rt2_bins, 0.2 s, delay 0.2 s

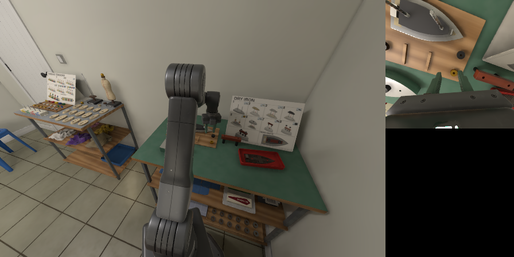R 519 -320 92, 0 1 -100, -16 -99 -1, 40. Camera -85 -26 603, 77 -23 -60, -28 -96 0

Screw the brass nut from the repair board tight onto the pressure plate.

0 125 127 118 127 128 140 162
